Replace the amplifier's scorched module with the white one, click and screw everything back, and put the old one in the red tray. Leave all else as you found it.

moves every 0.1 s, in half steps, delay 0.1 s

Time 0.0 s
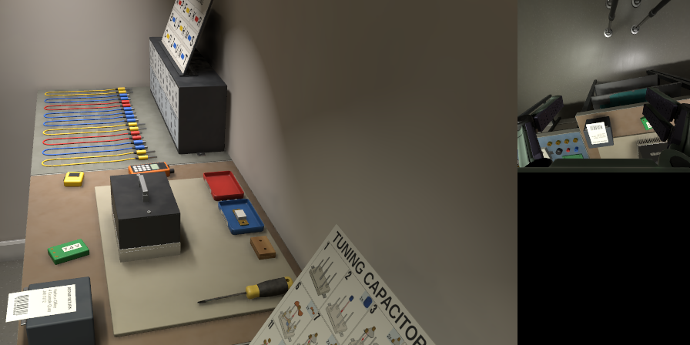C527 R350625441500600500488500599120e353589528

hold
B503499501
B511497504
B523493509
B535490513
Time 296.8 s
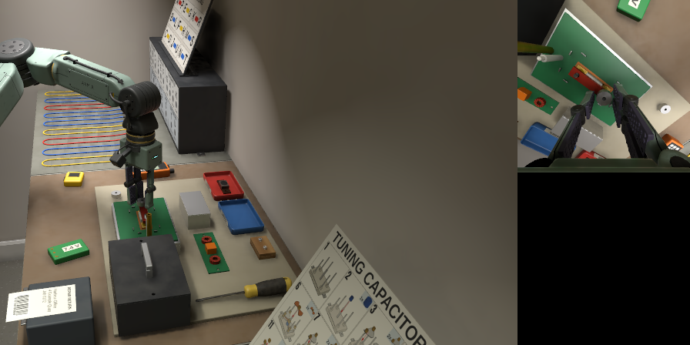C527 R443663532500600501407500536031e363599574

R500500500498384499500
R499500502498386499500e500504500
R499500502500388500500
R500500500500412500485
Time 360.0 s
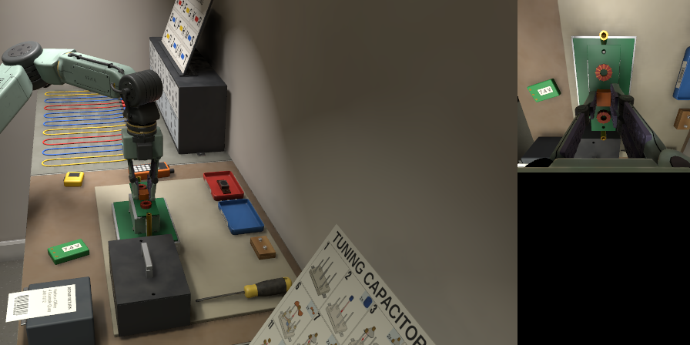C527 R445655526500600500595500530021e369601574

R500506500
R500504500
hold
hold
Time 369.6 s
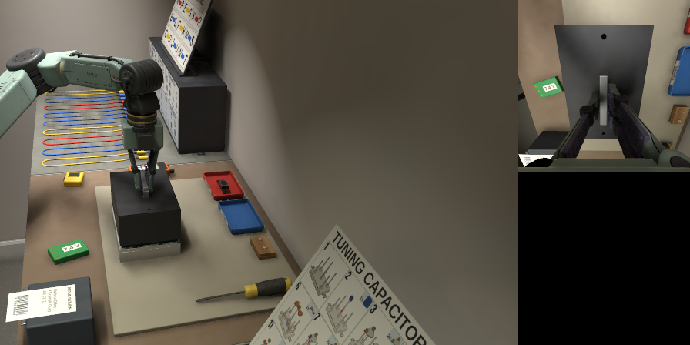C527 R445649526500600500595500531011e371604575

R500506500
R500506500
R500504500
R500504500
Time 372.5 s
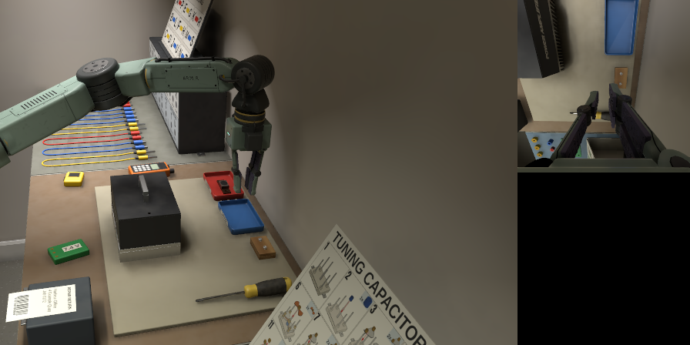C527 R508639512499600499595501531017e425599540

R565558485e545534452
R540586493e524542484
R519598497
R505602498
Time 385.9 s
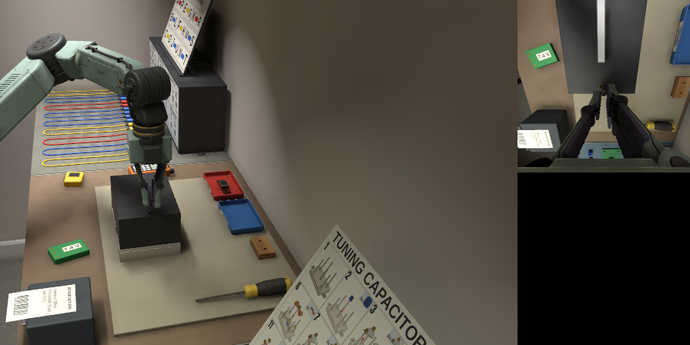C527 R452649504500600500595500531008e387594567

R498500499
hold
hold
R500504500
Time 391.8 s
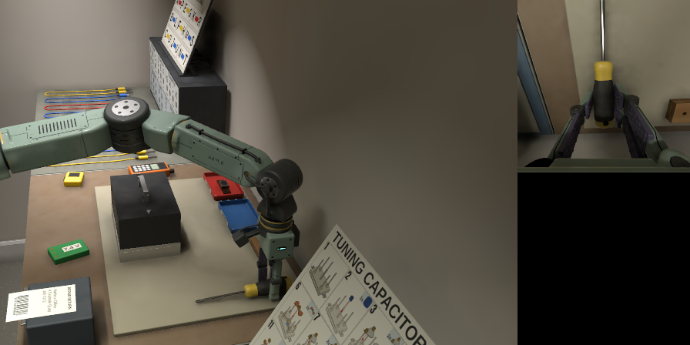C527 R519677477506600502474500596032e438610523

R476402496518500434500e440446572
R476408494521500422500e443456562
R473408493523500412500
R472424490525500406500
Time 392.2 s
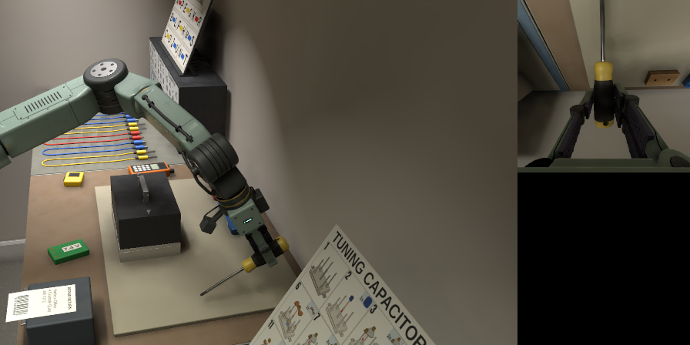C527 R514653477561578517473500596032e422592539

R475452492524500410500
R480470491523502412505e524512475
R485488494522500414500e549538458
R485502494521500417500e563560445
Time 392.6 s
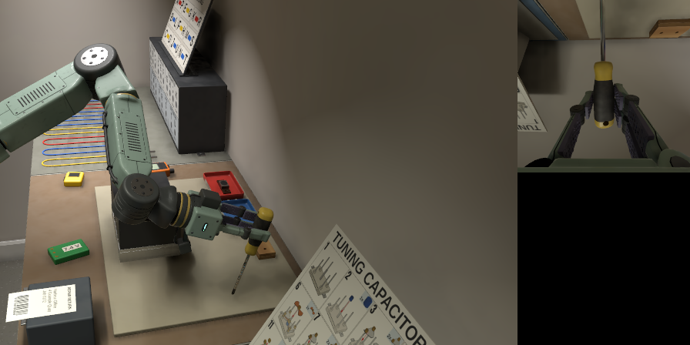C527 R508642475595519525474500597032e425593535

R490518493512500446500e548560464
R497522497e523548492
R500516500e508534506
R500508500500500504500e500520511
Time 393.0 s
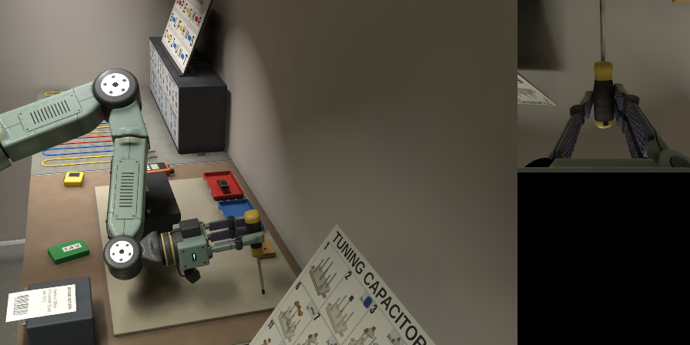C527 R507645474596486526474501597032e432603532

R502506501497500523500e485498524
R501506503491500542500
R498506504489500550500e468492543
R500506504489500552500
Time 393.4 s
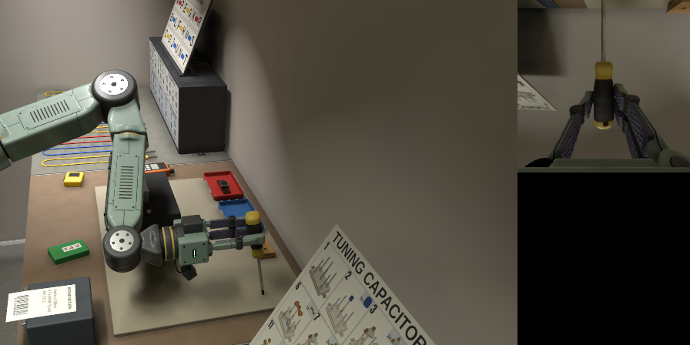C527 R507645474596505526474501597033e427602538

R501506503489500552500
R501506503489500550500
R501506503489502552500
R501506503489502552500
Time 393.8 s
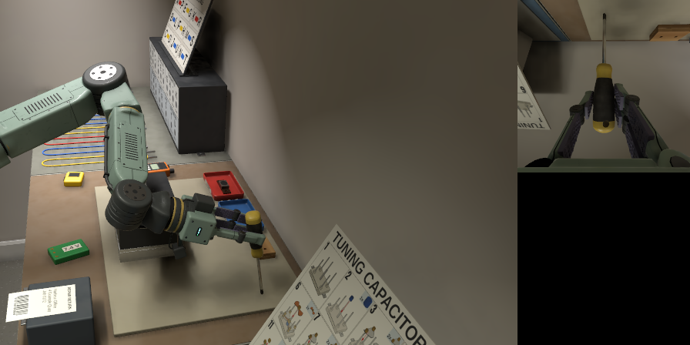C527 R507644474588542524473501596033e423600543

R501506503489502552500e492488503
R501506503489500552500
R499506502489500552500
R499506502489502552500
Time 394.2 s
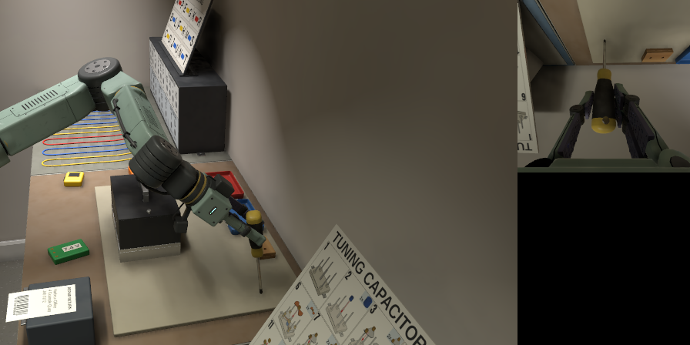C527 R507644474567572518474501596033e423599542

R501506503489502552500
R501506503489500552500e528508466
R502506501489500550500
R502506501490500548500
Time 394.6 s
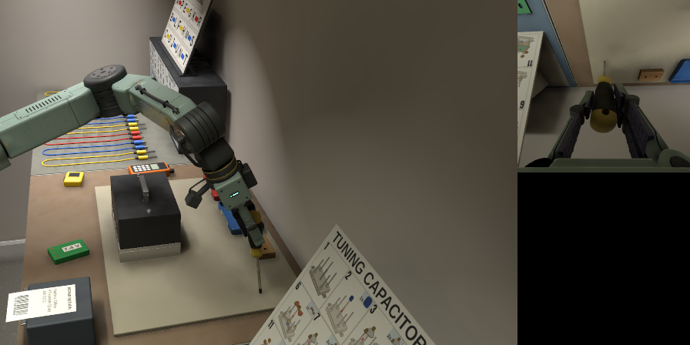C527 R508644474536593509474501597033e428601536

R500506500495500533500
R497506501498500514490
hold
hold
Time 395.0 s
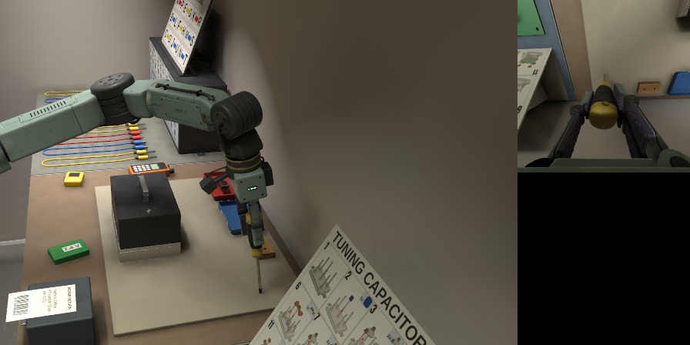C527 R508644475520598504474501597032e431602533

hold
R506464502499496508500e505480478
R513422506497490512500e507460459
R514398504495488511500e507454449
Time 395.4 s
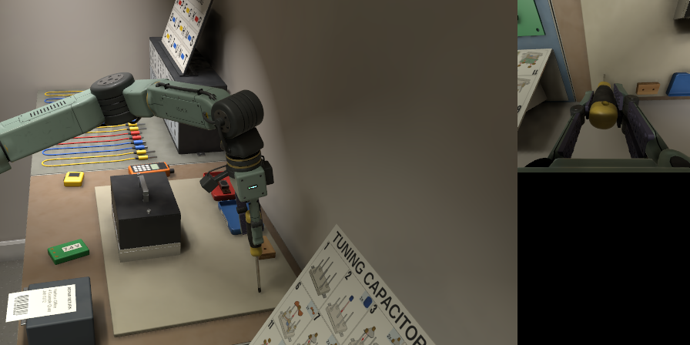C527 R509639475516599504471501596032e432598528

R511400505496486509500e506456446
R504404511496480509500e500458450
R488410517494472508500e495458465
R457436529496460505500e478468516
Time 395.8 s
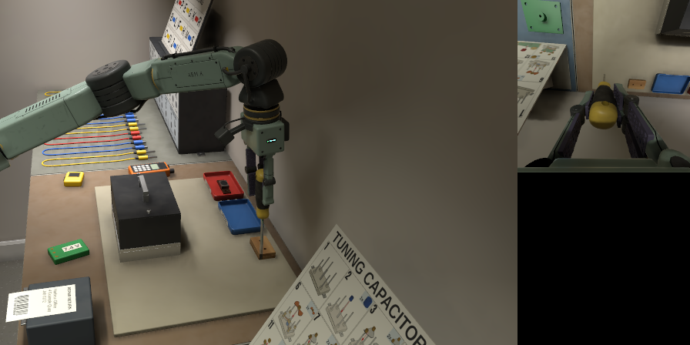C527 R510617477508600502459502591032e433589518

R431464540498446504500e461476559
R415486546499440502500e446482584
R411498544499440502500e441486586
R408506545499440502500e437486580
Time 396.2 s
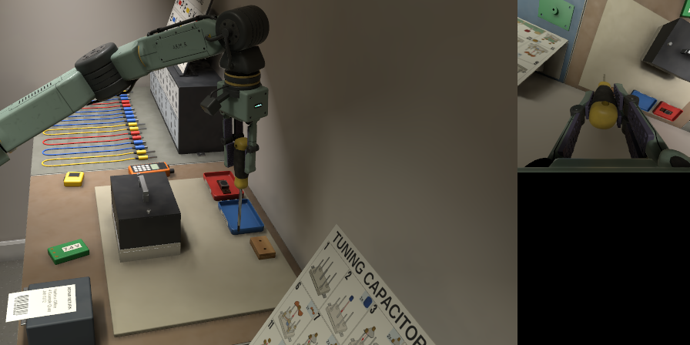C527 R495610486506600503426502567032e421584534

R411506544498442504500e432486571
R409504544499442502500e428484565
R409504544499442502500e424484559
R409506544499442502500e419484552
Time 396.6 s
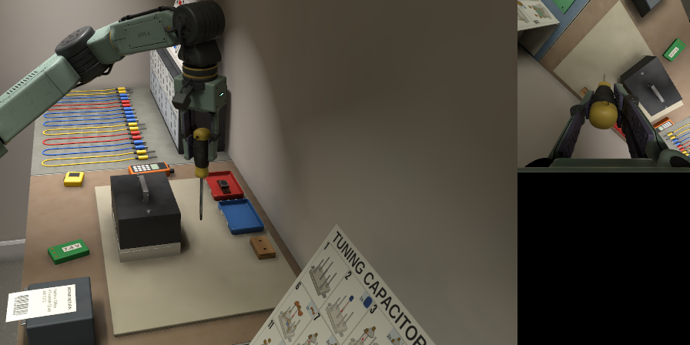C527 R475611495505600505404503529032e406581548

R408506545499440502500e412482547
R409504544499440502500e410482542
R415504540499446502500e413484534
R446504524499466502500
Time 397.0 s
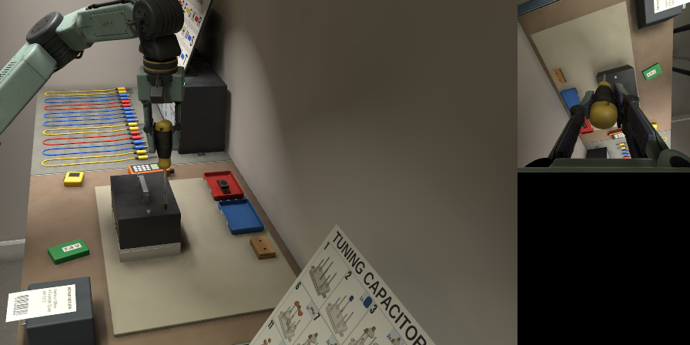C527 R458612503503600505401503490032e391578556

R481502509499486502500
hold
hold
R499502497500538500500
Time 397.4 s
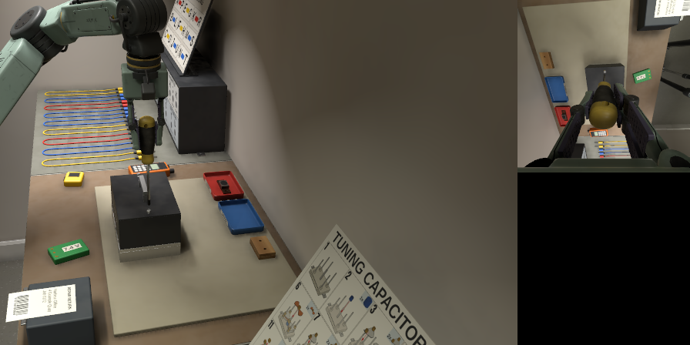C527 R451612506501600505403502475032e384577558

R501504494500576500500
R501506492501590503500
R501506494501582503500e530540511
R500510496500550500500
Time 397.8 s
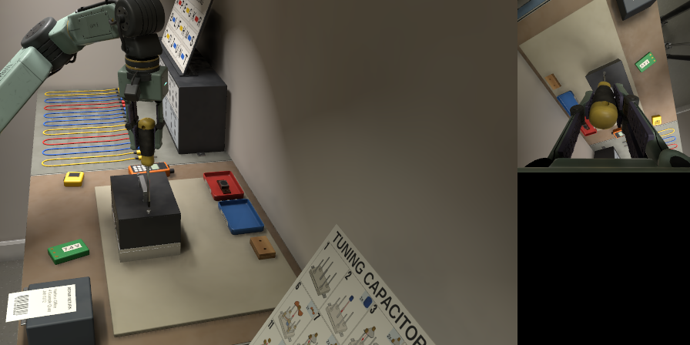C527 R451613505502600504404501527032e390586561

R501514498500526500500
R500510500500550500500e511528509
R500506500499590502500e504524511
R500506500499610502500e492508508
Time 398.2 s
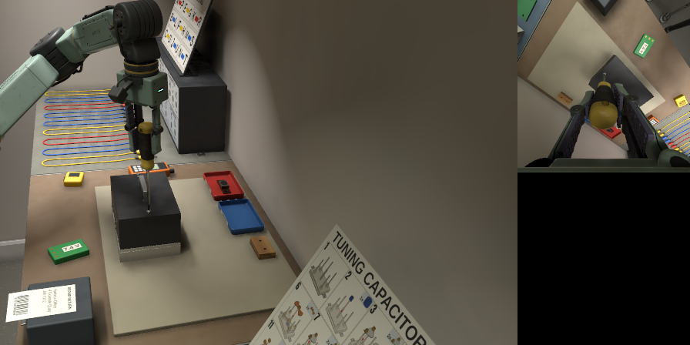C527 R451614505505600504416502555032e392590563

R500506500499612502500e488504508
R500504500499614502500e497512507
R500504500499614502500e499512506
R500504500499614502500e497502503
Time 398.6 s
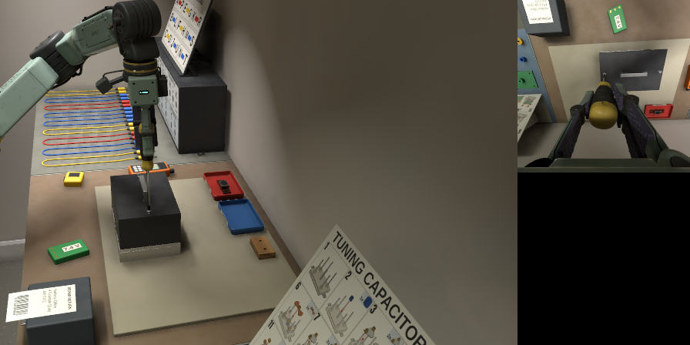C527 R451615505505600499495501600032e391592564

R500504500499616502500e497502503
R500504500499614502500e500500500
R500504500499614502500e504504500
R500504500499616502500e507504499
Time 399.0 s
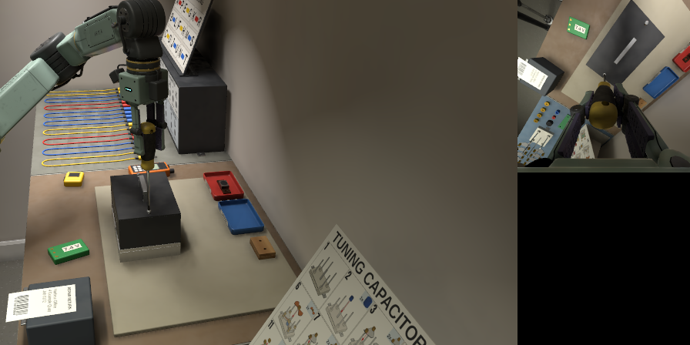C527 R451615505502600496573501569032e391592564

R500504500499614502500e503496497
R500504500499614502500e504496495
R498504499499612502500e512506497
R500504500499616502500e511502496
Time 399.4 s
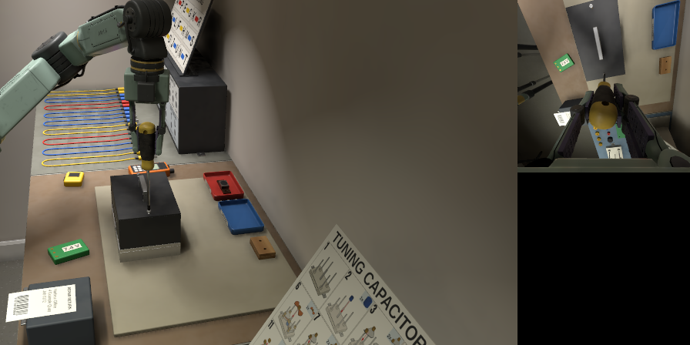C527 R451615505498600496600502490032e393592563

R500504500499616502500e505490493
R498504499499616502500e505492493
R498504499499616502500e505494493
R500504500499614502500e507496494
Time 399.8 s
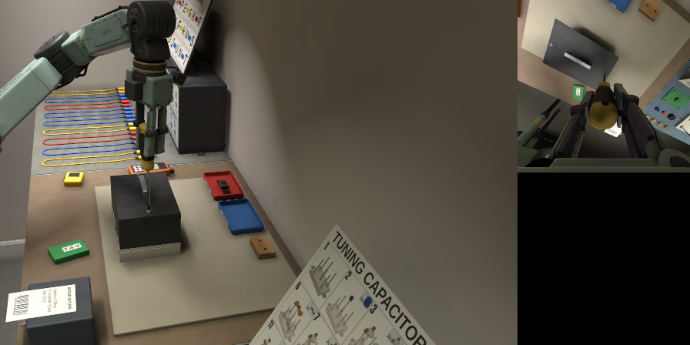C527 R451615505495600499557502418032e394590562

R500504500499614502500e502494496
R500504500499614502500e512508498
R498504499499608502500e518518499
R500504500499568502500
